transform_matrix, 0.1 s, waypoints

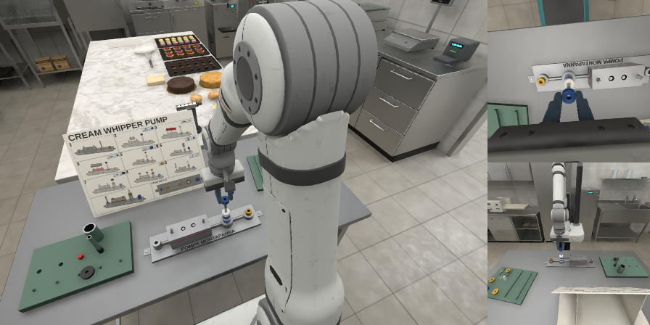R 437 7 151, 0 0 -100, 0 100 0, 24. Base. Camera 0 119 715, 68 -27 -68, -37 -93 0
matrix: -1.000 0.002 0.000 0.437 0.002 1.000 0.000 0.007 0.000 0.000 -1.000 0.151; gripper: 0.024
base: 0.000 0.000 0.000

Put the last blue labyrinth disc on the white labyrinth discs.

matrix: -1.000 0.015 -0.001 0.438 0.015 1.000 -0.002 0.007 0.001 -0.002 -1.000 0.148; gripper: 0.016
